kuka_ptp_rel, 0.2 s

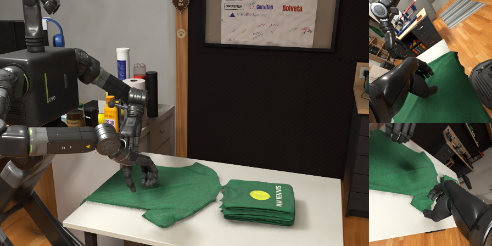R joints 73 57 -83 100 97 -45 -35, 479 -192 930, 10 4 -99, 38 92 7, 34, tips 15 22 125, 21 71 126, 4 71 126, -12 72 122, -27 74 109. L joints 40 39 -53 124 68 -70 -15, 323 39 923, 1 -7 -100, -14 99 -7, 31, tips 15 -24 124, 21 -69 125, 4 -70 125, -12 -70 122, -28 -72 109. Torso joints 336. Base. Camera 985 -1254 1531, -30 90 -32, 95 32 0

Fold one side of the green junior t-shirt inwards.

R: PTP_REL {A1 -0.86, A2 -2.06, A3 0.90, A4 -5.32, A5 1.35, A6 0.11, A7 -3.96}
R: GRIP(34.5)
L: PTP_REL {A1 0.76, A2 -4.39, A3 -2.95, A4 0.25, A5 -3.63, A6 -2.06, A7 2.98}
L: GRIP(30.8)
